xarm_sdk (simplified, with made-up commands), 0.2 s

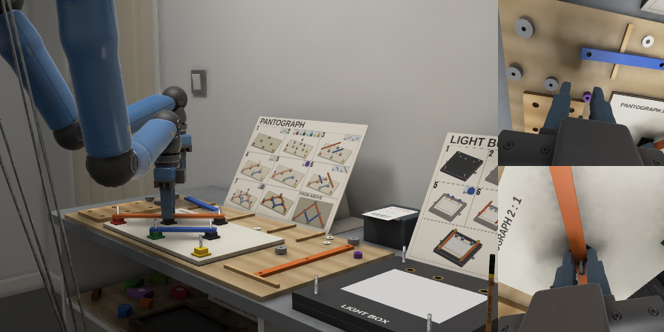R 399 27 883, 0 0 -100, -70 -72 0, 17. L 554 217 933, 0 0 -100, -1 -100 0, 28. Base. Camera -429 -1256 1248, 64 75 -16, 76 -65 -1
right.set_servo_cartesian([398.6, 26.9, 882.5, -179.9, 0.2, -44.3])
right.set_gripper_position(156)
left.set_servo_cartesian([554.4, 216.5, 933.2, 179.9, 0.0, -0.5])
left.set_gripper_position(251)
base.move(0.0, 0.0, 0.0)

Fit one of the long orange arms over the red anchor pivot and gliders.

right.set_servo_cartesian([398.7, 27.0, 882.2, -179.9, -0.3, -44.3])
right.set_gripper_position(255)
base.move(0.1, 0.0, 0.0)
